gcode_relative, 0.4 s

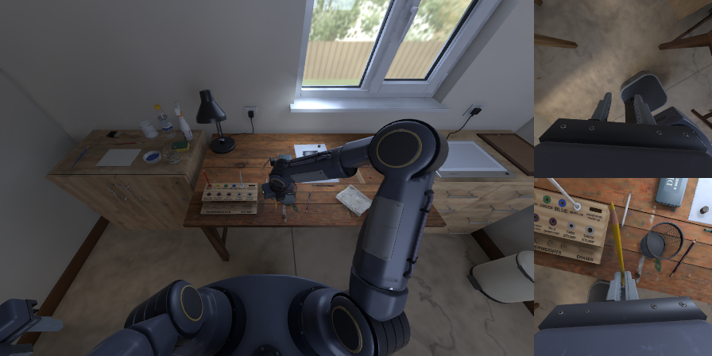R 471 -31 153, 25 8 -96, 30 -95 0, 6. L 33 472 283, 0 0 -100, 76 -65 0, 40. Base. Head 0 50. Camera 48 1 780, 64 0 -77, 0 -100 0

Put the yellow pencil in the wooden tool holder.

T1 G91 G1 X39.3 Y102.4 Z-6.8 A2.1 B-6.4 C-6.2 S0.0
T2 G91 G1 X0.0 Y0.3 Z-0.2
